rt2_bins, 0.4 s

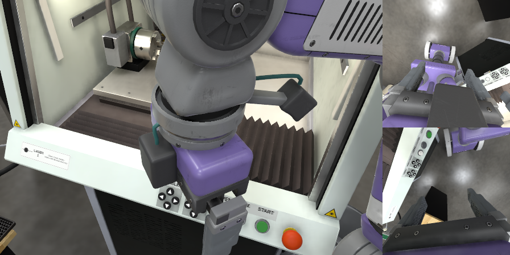R 296 -311 250, 0 0 -100, 0 100 0, 94. L 358 -65 263, 0 0 -100, 0 -100 0, 94. Camera 378 -165 516, -35 -66 -67, -90 44 3

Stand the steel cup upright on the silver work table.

0 128 128 128 128 128 128 0 128 128 158 128 128 128 0
